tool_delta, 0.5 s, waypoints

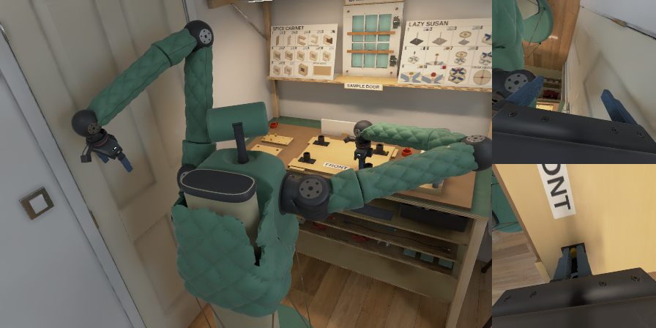R 439 937 1392, 0 100 0, 54 0 84, 12. L -553 564 1049, 3 94 34, -86 -15 48, 110. Base. Camera 991, -7 51 86, 99 14 0

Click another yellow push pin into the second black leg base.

R500501500500500500516 L500500500 B500500500
